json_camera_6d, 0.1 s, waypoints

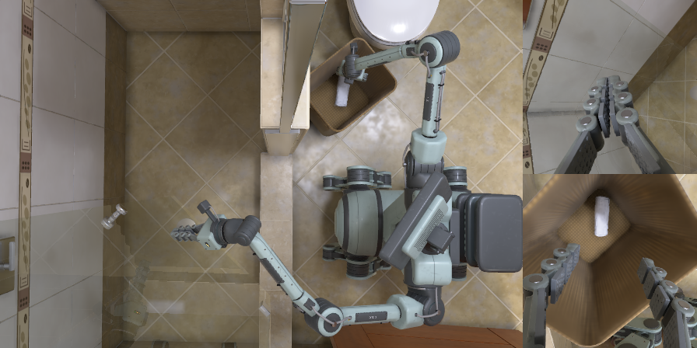R 339 -371 1802, 17 -8 98, 95 28 -14, 72. L -229 165 1319, -80 11 59, 38 -68 63, 0. Camera 2293, -3 -1 -100
{"right": {"position": [0.339, -0.371, 1.802], "rotation": [0.264, -0.957, -0.123, 0.949, 0.280, -0.143], "gripper": 0.072}, "left": {"position": [-0.229, 0.165, 1.319], "rotation": [-0.467, -0.728, -0.501, 0.378, -0.677, 0.631], "gripper": 0.000}}

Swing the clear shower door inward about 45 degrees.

{"right": {"position": [0.340, -0.372, 1.803], "rotation": [0.254, -0.959, -0.124, 0.951, 0.271, -0.147], "gripper": 0.072}, "left": {"position": [-0.139, 0.144, 1.307], "rotation": [-0.466, -0.726, -0.505, 0.390, -0.681, 0.620], "gripper": 0.063}}
